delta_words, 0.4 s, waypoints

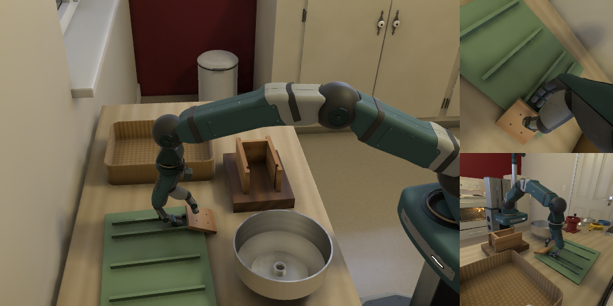R -97 811 881, 56 82 10, -81 57 -13, 33, tips 15 23 124, 21 71 125, 4 71 125. Base. Camera 853, 1 58 82, 100 -1 0

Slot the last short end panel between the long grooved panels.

R right 17 down 4 away 3 tipaway 0 open 1t500500500m500500500 B500500500
